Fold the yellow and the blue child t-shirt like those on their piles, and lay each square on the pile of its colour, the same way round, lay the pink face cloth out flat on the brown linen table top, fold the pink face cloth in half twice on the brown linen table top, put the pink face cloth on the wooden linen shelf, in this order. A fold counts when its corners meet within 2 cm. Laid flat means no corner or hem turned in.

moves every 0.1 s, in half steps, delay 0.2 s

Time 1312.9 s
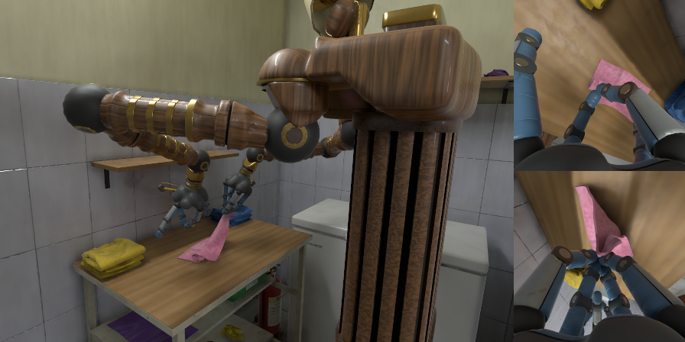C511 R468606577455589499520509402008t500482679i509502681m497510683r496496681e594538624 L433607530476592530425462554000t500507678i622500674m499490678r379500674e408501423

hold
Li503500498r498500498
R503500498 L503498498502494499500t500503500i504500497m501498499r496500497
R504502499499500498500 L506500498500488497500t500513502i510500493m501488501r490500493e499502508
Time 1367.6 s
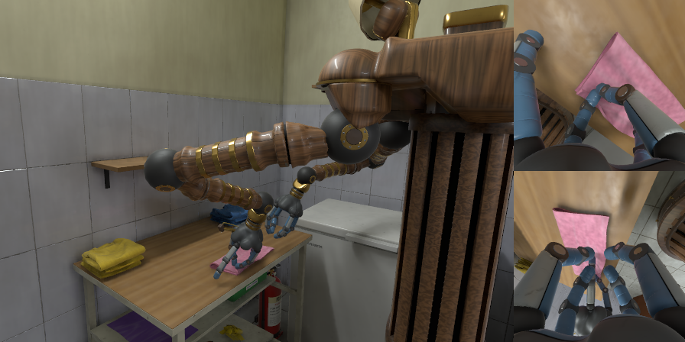C511 R523627562454588491530506405030t500475679i525500679m500524679r475500679e647548617 L485644523467593519423462551000t500505679i615500677m500491679r385500677e444538438

L514476486
L513464490
L508456494
L503458495
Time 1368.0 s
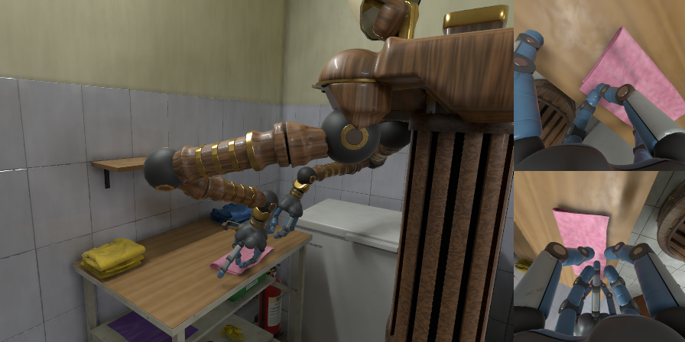C511 R523627562454588491530506405030t500475679i525500679m500524679r475500679e647548617 L489640520467593519423462551000t500505679i615500677m500491679r385500677e444536438

L500462497
L500470497t500498498i499500501m500505497r501500500
L500480497i506500497m500504497r494500497
Lt500498498i510500495r490500495
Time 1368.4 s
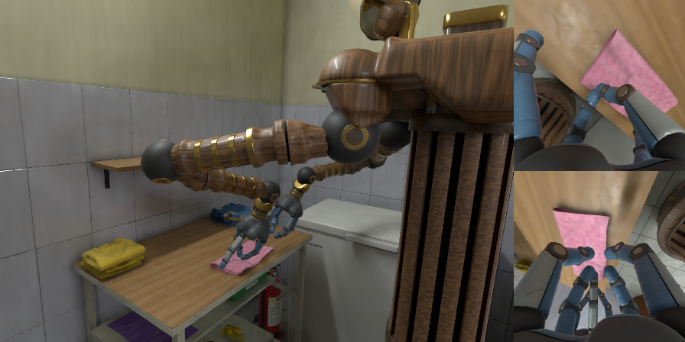C511 R523627562454588491530506405030t500475679i525500679m500524679r475500679e647548617 L489631520467593519423462551000t500505679i615500677m500491679r385500677e443531437

Li512500494r488500494
Li510500495m500504498r490500495
Li506500496r493500496
L500498497500498500500t500498499i504500498m500503498
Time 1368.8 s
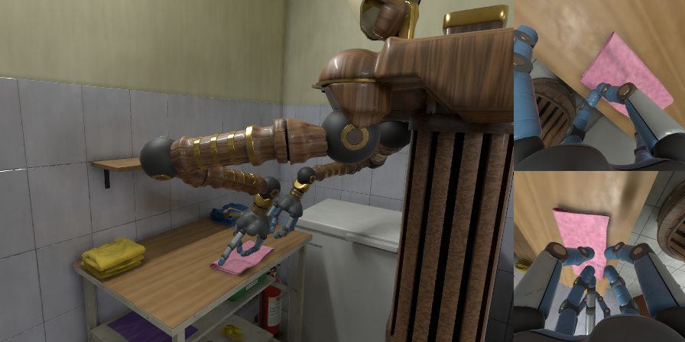C511 R523627562454588491530506405030t500475679i525500679m500524679r475500679e647548617 L489629520467593519423462551000t500507678i625500672m500491679r375500672e443531437

L502500499502492499500t500504500i506500496m500498499r494500496
L502502499502486496500t500513500i512500492m500487500r489500492
L502502499503480495500t500519501i514500489m500481501r486500489
L500502497505478496500t500519500i512500491m500482501r488500491
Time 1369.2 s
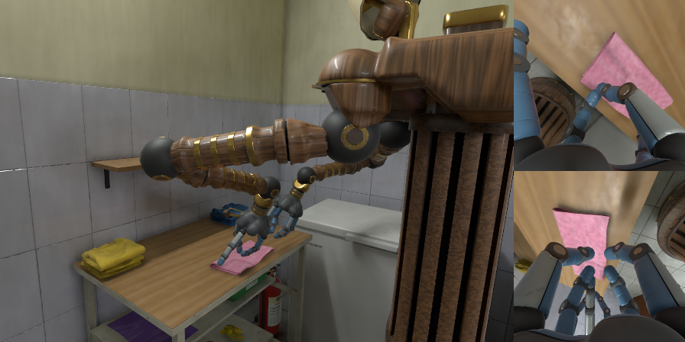C511 R523627562454588491530506405030t500475679i525500679m500524679r475500679e647548617 L489629520467593518420463548000t500509678i632500668m500490678r368500668e443532437

L502504499506476495500t500511500m500489501
L503504500506472495500m500496500e504522499
L502504499505470493500
L503504498507470492500
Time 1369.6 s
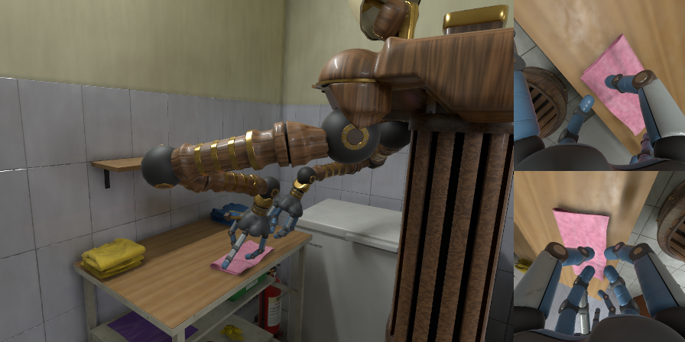C511 R523627562454588491530506405030t500475679i525500679m500524679r475500679e647548617 L490630520468594515412465531038t500528678i645500658m500472679r354500658e444537436

L502504499507470492500i502500498
L502504499507468492500t500499500m500501500
L502506499507466492500
L504506499508466494500
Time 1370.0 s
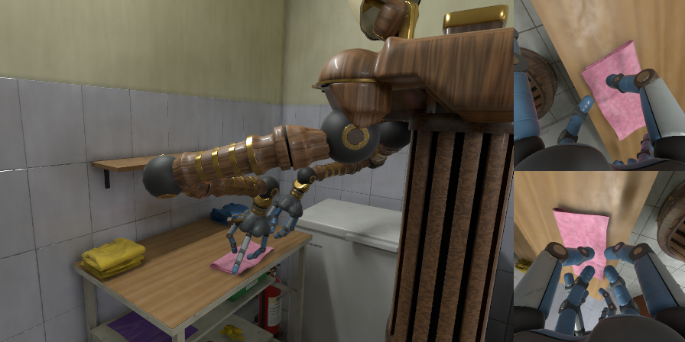C511 R523627562454588491530506405030t500475679i525500679m500524679r475500679e647548617 L490631520470595512405469508038t500529679i644500659m500471679r354500658e445544433

L503504500508464494500
L502504499507464492500i503500497
L502506499507464492500
L502506499507464492500
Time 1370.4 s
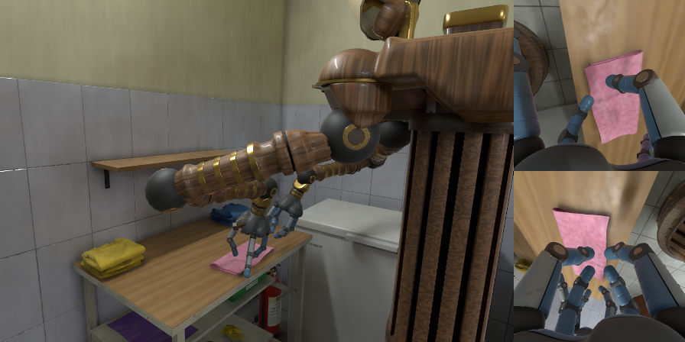C511 R523627562454588491530506405030t500475679i525500679m500524679r475500679e647548617 L491633521473596510405475480036t500528679i644500660m500472679r354500658e448553431

L502506499508466491500
L503506498509466493500
L502504499508466494500
L502504499507466492500
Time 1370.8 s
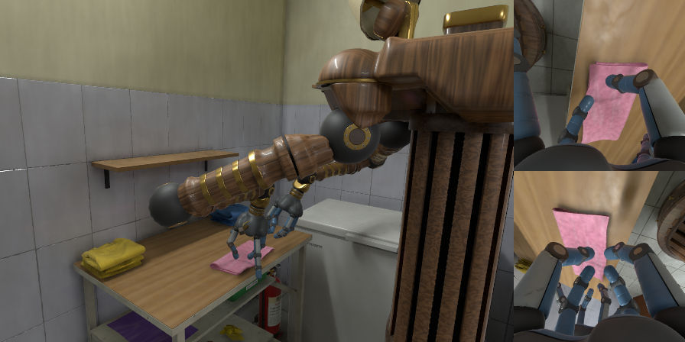C511 R523627562454588491530506405030t500475679i525500679m500524679r475500679e647548617 L491634521477597508413483454036t500528679i644500660m500472679r354500658e451561427

L504506499507468492500
L503504498505470493500
L502504499506472495500
L502504499506474495500e511520491
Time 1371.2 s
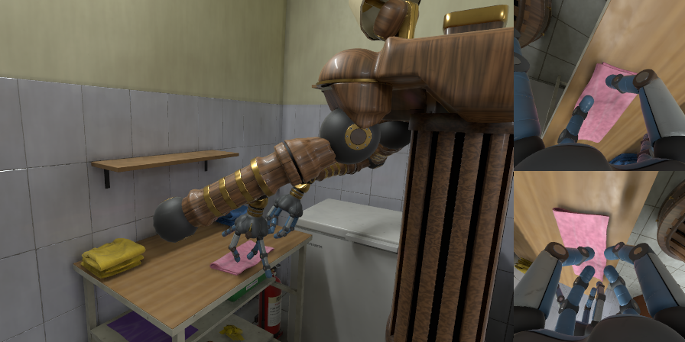C511 R523627562454588491530506405030t500475679i525500679m500524679r475500679e647548617 L492636521481598508427491432036t500528679i644500660m500472679r354500658e455569425

L502504499506476495500
L502504499505476493500
L500502497503478495500
L500502497503484498500
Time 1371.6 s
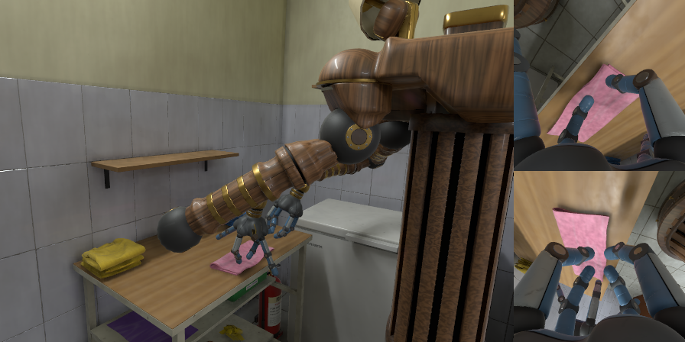C511 R523627562454588491530506405030t500475679i525500679m500524679r475500679e647548617 L492637521483598508442497419036t500528679i644500660m500472679r354500658e458574422

L502500499502492499500
hold
hold
L500500497
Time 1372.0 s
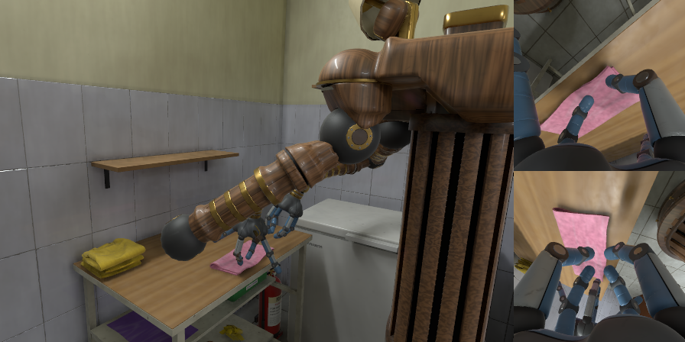C511 R523627562454588491530506405030t500475679i525500679m500524679r475500679e647548617 L492637521485599508451499413036t500528679i644500660m500472679r354500658e459576422

hold
hold
L502512496503500500500
L501526494
L501528494
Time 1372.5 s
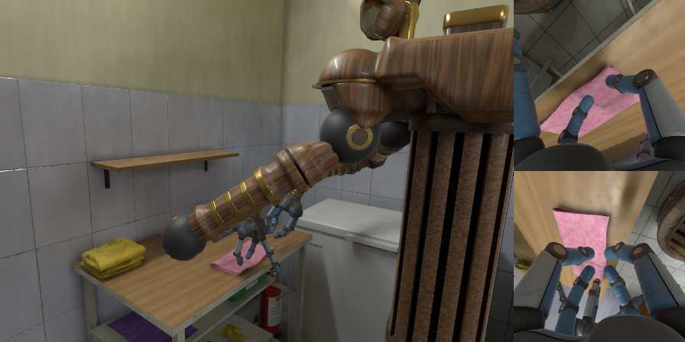C511 R523627562454588491530506405030t500475679i525500679m500524679r475500679e647548617 L492638521485598508451500413036t500528679i644500660m500472679r354500658e459576421

L500526497
L500524497
L500520497
L500514497
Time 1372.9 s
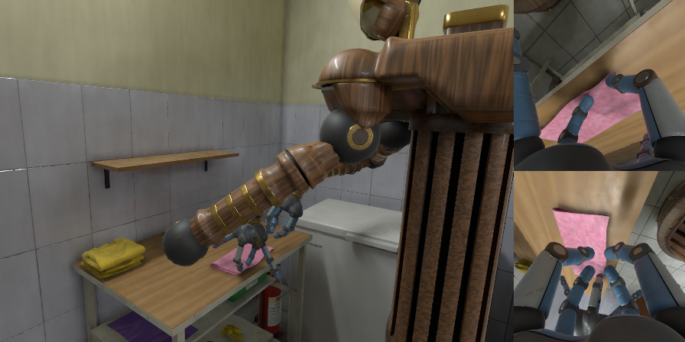C511 R523627562454588491530506405030t500475679i525500679m500524679r475500679e647548617 L492645521485598509451500413036t500528679i644500660m500472679r354500658e461578420

L500510497
hold
hold
hold
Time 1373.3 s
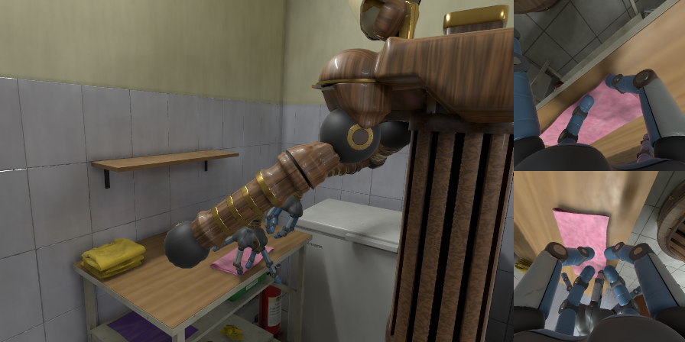C511 R523627562454588491530506405030t500475679i525500679m500524679r475500679e647548617 L492647521485598509451500413036t500527678i644500660m500472679r354500658e461579419

L500502497
L500504497t500500501
Lt500501501
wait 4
L500502497t500502501m501500501
hold
hold
hold
L502502499t500498501i502500498m500503500
L504502502t500496501m500506500
L505502503t500495500
L504502502t500494500m500506500
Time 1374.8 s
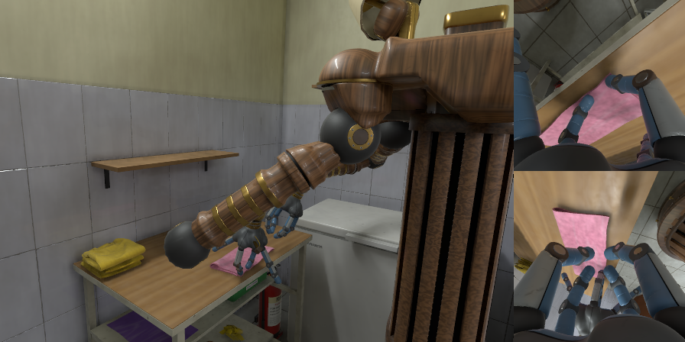C511 R523627562454588491530506405030t500475679i525500679m500524679r475500679e647548617 L492647521485598509451500413033t500526679i643500660m500474679r354500658e461579420

L502502503t500494500m500506500
L502502503t500494500m500506500
L504502502t500494500m500506500
L504502502t500494500m500506500
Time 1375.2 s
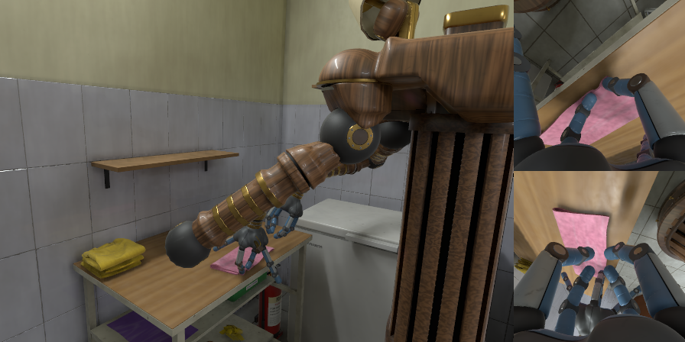C511 R523627562454588491530506405030t500475679i525500679m500524679r475500679e647548617 L493647522485598509451500413018t500519679i643500661m500481679r354500658e462580421

L504502505t500494499m501506499
L504502505t500493499m501507499
L505504503t500499499m500507499
L504502502m500506500
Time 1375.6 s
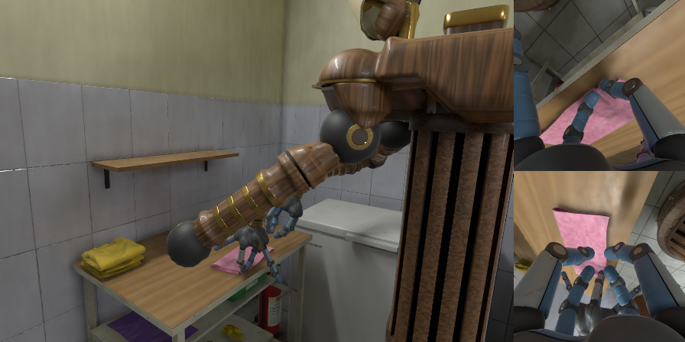C511 R523627562454588491530506405030t500475679i525500679m500524679r475500679e647548617 L494647523485598509451500413007t500513680i643500661m500487679r354500658e462580422

Lm500507501
Lm500507501
Lt500493497m500506496r501500501
Lt500489495i499500500m500509492r504500503
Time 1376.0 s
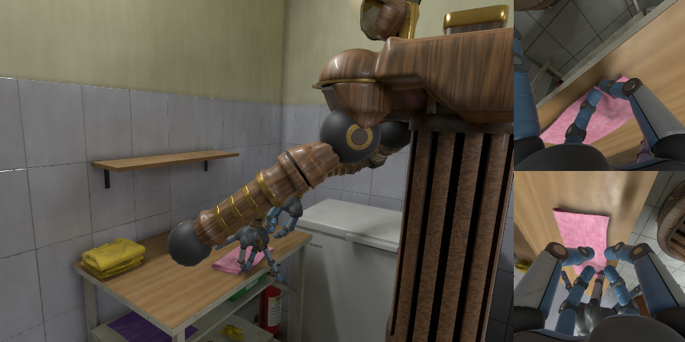C511 R523627562454588491530506405030t500475679i525500679m500524679r475500679e647548617 L494647524485598509451500413003t500516680i643500661m500493681r354500658e462580423

Lt500486493i495500504m500512489r508500507
Lt500488494i492500506m500514490
Li494500505r508500506
Li496500503r508500506
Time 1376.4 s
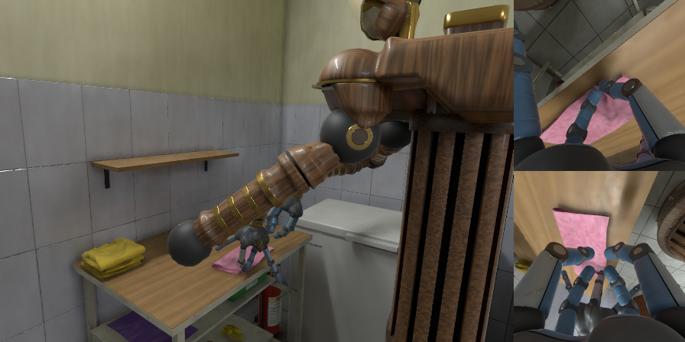C511 R523627562454588491530506405030t500475679i525500679m500524679r475500679e647548617 L494647524485598509451500413002t500512679i637500666m500491680r359500662e462580423

Li498500501r508500506
Lr508500505
Lr507500504
Li496500502r503500502
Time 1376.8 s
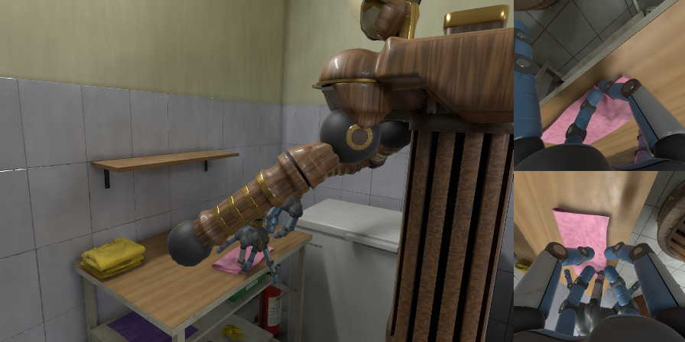C511 R523627562454588491530506405030t500475679i525500679m500524679r475500679e647548617 L494647524485598509451500413002t500512679i630500670m500491680r367500669e462580423

Li495500503r505500503
Li494500503r506500503
L502502499i495500503r503500502
L500496500i496500502r502500501
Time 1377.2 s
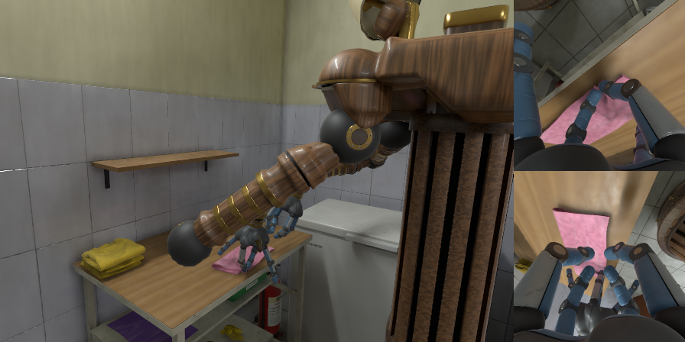C511 R523627562454588491530506405030t500475679i525500679m500524679r475500679e647548617 L494647524485598509451500413002t500512679i625500673m500491680r376500674e462580423

L500492500i496500502r503500501
L500488500r501500500
L498484501i497500501r502500501
L498484501r503500501
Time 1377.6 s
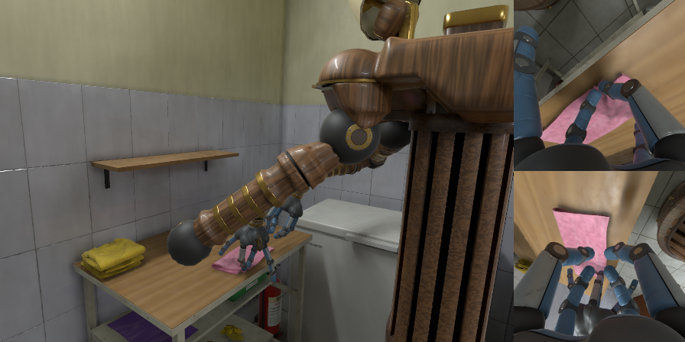C511 R523627562454588491530506405030t500475679i525500679m500524679r475500679e647548617 L494646525485598509451500413002t500512679i620500675m500491680r380500675e462580423

L498484501i497500501
L498484501i497500501
L497486500r503500501
L499492498
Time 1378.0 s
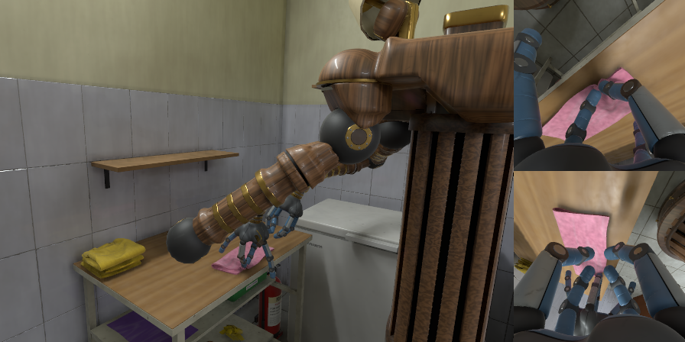C511 R523627562454588491530506405030t500475679i525500679m500524679r475500679e647548617 L493642525485598509451500413002t500512679i617500677m500491680r383500676e461578424

hold
hold
L498492501499500498500
L495484504499500496500
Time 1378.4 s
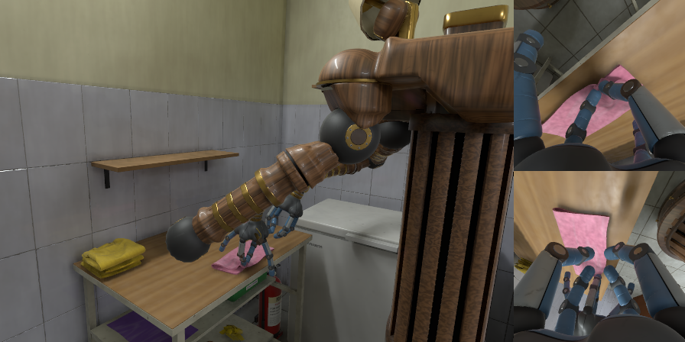C511 R523627562454588491530506405030t500475679i525500679m500524679r475500679e647548617 L493641525485598509451500413002t500512679i615500677m500491680r385500677e461578425

L493478508499500496500
L492478509498498497500
L490478510496498495500
L490476510498500494500
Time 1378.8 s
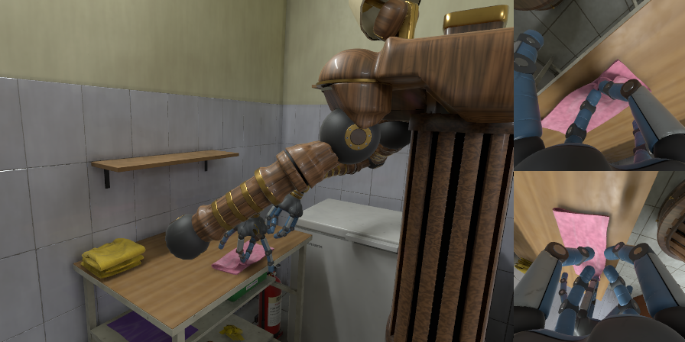C511 R523627562454588491530506405030t500475679i525500679m500524679r475500679e647548617 L492637527487599507451500413002t500512679i615500677m500491680r385500677e460577427

L488476514498500494500
L487478516498500494500
L486480518498500494500
L486482518498500494500
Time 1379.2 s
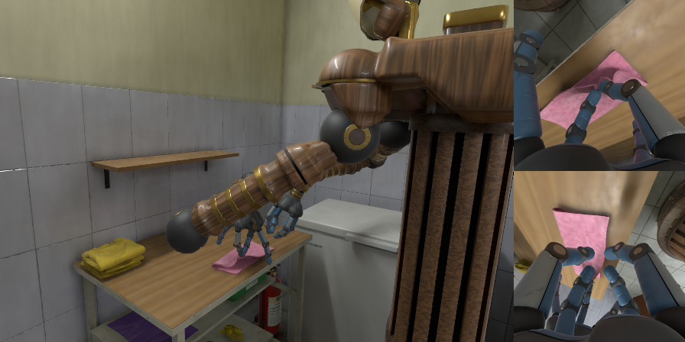C511 R523627562454588491530506405030t500475679i525500679m500524679r475500679e647548617 L489633531492600505451500413002t500512679i615500677m500491680r385500677e459574430

L485482520495500494500
L484484518495500494500
L485486520498500494500e495482522
L484488518498500494500
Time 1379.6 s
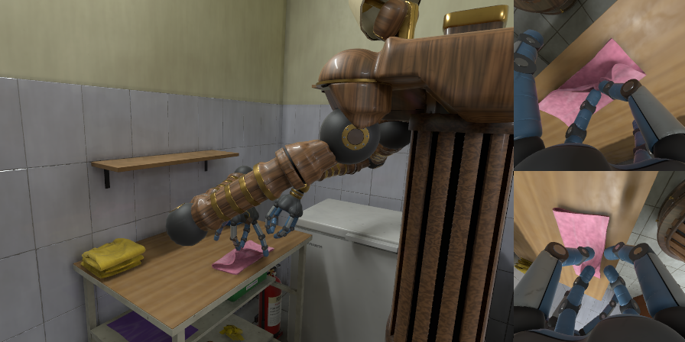C511 R523627562454588491530506405030t500475679i525500679m500524679r475500679e647548617 L486629535497600501451500413002t500512679i615500677m500491680r385500677e458571435

L484490518498500494500
L485492517499500496500
L487494516499500496500
L492494512
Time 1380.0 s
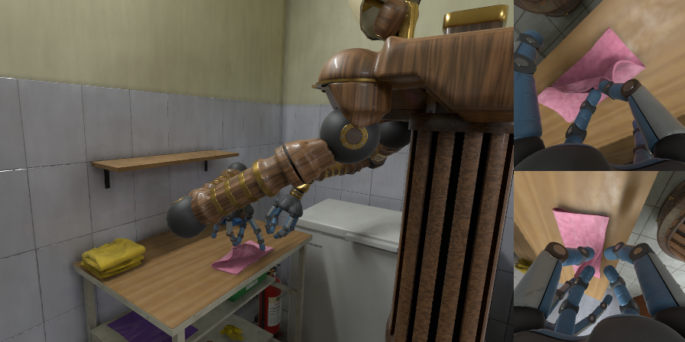C511 R523627562454588491530506405030t500475679i525500679m500524679r475500679e647548617 L483627540501600499451500413002t500512679i615500677m500491680r385500677e457568440

L495496507
L497498500500500500500
hold
hold
